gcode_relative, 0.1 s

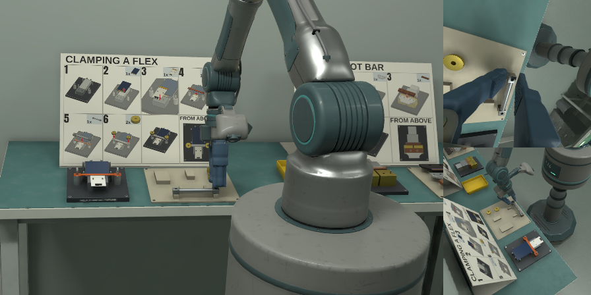R 502 66 46, -29 2 -96, -95 6 29, 20. Camera -1053 498 727, 90 -25 -34, -24 -97 7

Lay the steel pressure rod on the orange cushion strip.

G91 G1 X-0.5 Y0.3 Z-3.9
